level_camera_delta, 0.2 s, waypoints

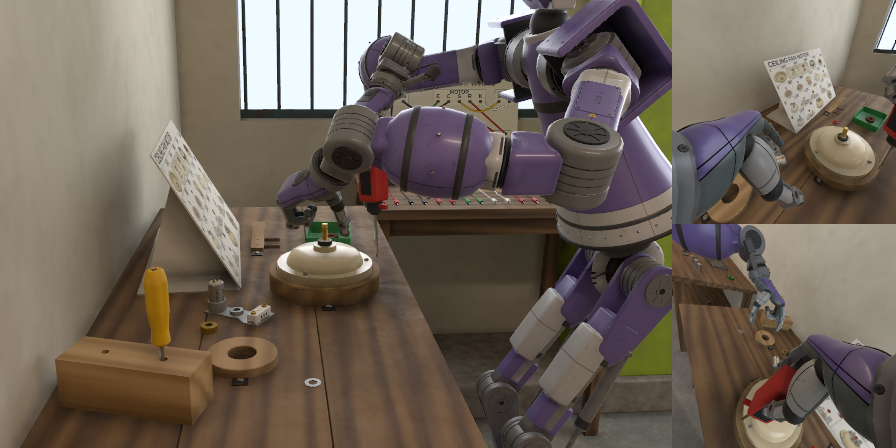R 64 263 1259, 3 99 -11, -75 -5 -66, 36, tips 21 13 124, 27 63 126, 6 64 124, -10 43 55. L -25 321 1050, 21 87 45, 91 -1 -41, 48, tips 15 -4 124, 15 -89 125, 6 -43 74, -10 -40 66. Base. Camera 509, 0 29 96, 100 -1 0

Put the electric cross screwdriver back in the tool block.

R501500500500500500484t499544486i493476490m499486494r500500500 L501499500500500500499t500499500i500501500m500500500r500500500 B500500500
